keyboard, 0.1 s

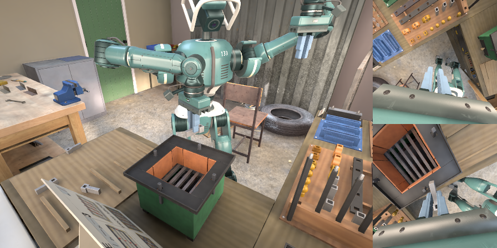R 19 336 596, 0 100 0, -60 0 80, 11. L 405 124 733, 1 100 1, -98 1 -19, 13. Base. Camera 574, -1 48 88, 100 2 0

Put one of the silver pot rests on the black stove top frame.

R> a2 s16 q5 x11
